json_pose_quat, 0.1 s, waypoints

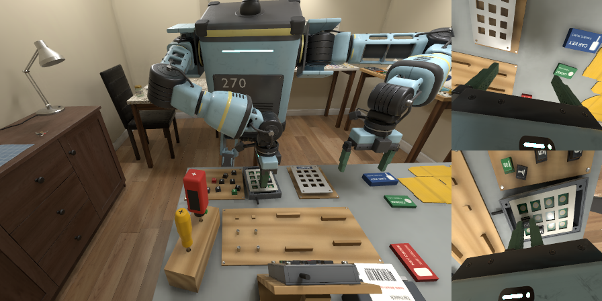R 349 84 41, -1 0 -100, -97 -22 1, 13. L 345 370 127, 1 -1 -100, -17 99 -1, 110. Base. Camera 901 62 510, -83 -16 -53, -17 98 -3
{"right": {"position": [0.349, 0.084, 0.041], "rotation": [0.003, 0.782, -0.623, -0.001], "gripper": 0.013}, "left": {"position": [0.345, 0.370, 0.127], "rotation": [0.005, -0.084, 0.996, -0.003], "gripper": 0.110}, "base": [0.000, 0.000, 0.000]}

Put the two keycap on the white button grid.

{"right": {"rotation": [0.003, 0.783, -0.622, -0.001], "gripper": 0.010}, "left": {"position": [0.344, 0.370, 0.127], "rotation": [0.002, -0.085, 0.996, -0.003]}, "base": [-0.001, 0.000, 0.000]}
